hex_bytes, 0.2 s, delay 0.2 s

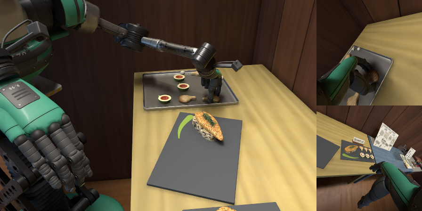R -171 277 311, 0 100 0, 85 0 -52, 96, tips 15 -12 123, 21 106 124, 4 106 125, -13 107 122, -28 104 102. L 184 485 859, 0 100 0, -43 0 -90, 42, tips 15 -19 124, 24 -76 125, 6 -77 125, -10 -40 64, -21 -39 58. Base. Camera 504, -2 51 86, 100 4 0

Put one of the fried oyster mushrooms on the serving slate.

8008008008008008000008008008008008008008008008008008008008008008007FE80971A800800800BCF8007F080A7FB8117FD80080F7FF8018017F47FE7F97F0800800800
